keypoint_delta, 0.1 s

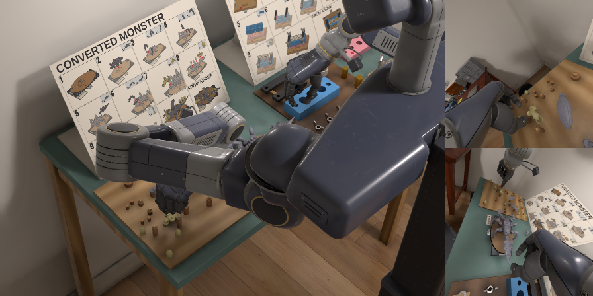R 206 1221 1293, 0 100 -1, -97 0 -23, 8, tips 15 30 124, 15 63 126, 7 43 74, -10 40 66, -21 39 59. L -91 1272 1006, -5 100 -4, 81 6 58, 10, tips 15 -29 125, 15 -65 125, 7 -44 74, -9 -40 66, -21 -39 60. Base. Camera 1345, 1 73 68, 100 -1 0

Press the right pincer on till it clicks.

R502507500495500503503500506t500500500i500499500m500500500r500500500l500500499 L499510500500500501500500501t500500500i500501500m500500500r500500499l500500500 B500500500
